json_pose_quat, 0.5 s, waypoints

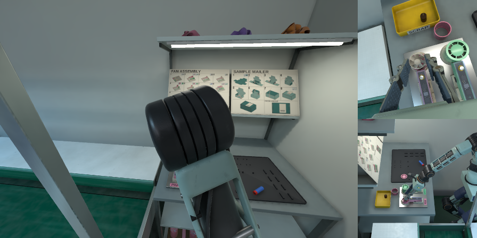R 586 119 89, 51 -5 -86, -14 -99 -2, 39. Camera 12 132 605, 91 -3 -42, -3 -100 0
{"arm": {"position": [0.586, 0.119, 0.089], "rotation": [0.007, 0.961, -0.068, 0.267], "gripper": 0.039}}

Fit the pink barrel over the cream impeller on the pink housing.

{"arm": {"position": [0.594, 0.119, 0.091], "rotation": [0.002, 0.994, -0.067, 0.085], "gripper": 0.029}}
